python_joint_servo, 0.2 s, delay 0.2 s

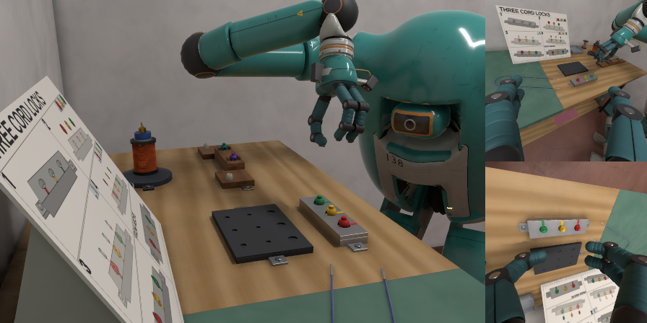R joints 109 57 -50 137 82 -98 41, 414 -55 136, 37 20 -91, 42 83 35, 53, tips 0 -35 133, 12 34 134, -12 34 134. L joints 42 52 38 117 -69 90 -112, 452 270 216, 36 -87 -33, -91 -41 8, 126, tips 0 75 145, 12 -74 147, -12 -74 147. Torso joints 355. Base. Camera 1120 312 338, -75 -60 -29, -62 78 -2
right.servo_j([1.900, 0.994, -0.872, 2.383, 1.432, -1.704, 0.719])
right.gripper.move(0.053)
right.move_thumb(0.000, -0.035, 0.133)
right.move_index(0.012, 0.034, 0.134)
right.move_middle(-0.012, 0.034, 0.134)
left.servo_j([0.733, 0.905, 0.668, 2.043, -1.205, 1.564, -1.955])
left.gripper.move(0.126)
left.move_thumb(0.000, 0.075, 0.145)
left.move_index(0.012, -0.074, 0.147)
left.move_middle(-0.012, -0.074, 0.147)
torso.move(0.355)
base.move(0.000, 0.000, 0.000)

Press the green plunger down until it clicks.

finish()
